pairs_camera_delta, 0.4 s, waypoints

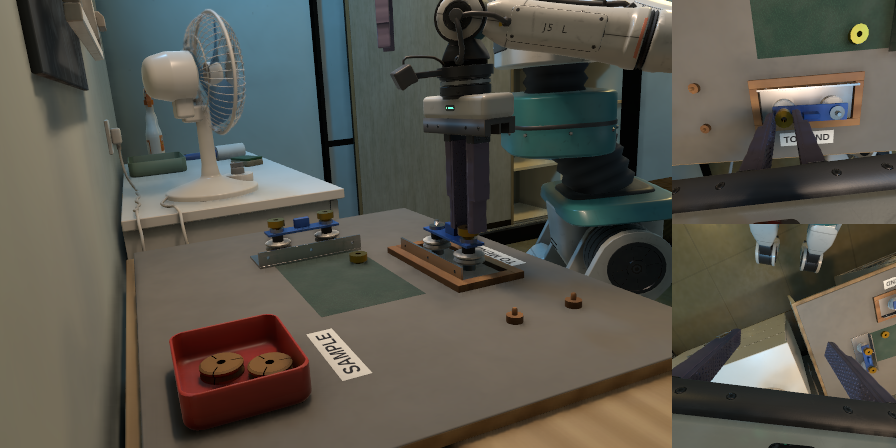R 105 -373 1121, 8 97 24, -16 25 -95, 128. L 178 -4 729, 8 97 24, -41 -19 89, 26. Base. Camera 273, -8 -97 -24

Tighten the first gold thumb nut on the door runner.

R: position x=+0 y=+0 z=+0 | L: position x=+1 y=+0 z=+1 rotation rx=+0.1 ry=+0.5 rz=+0.1 grip=+15 | base forward=+0 left=+0 turn_left=+0.0
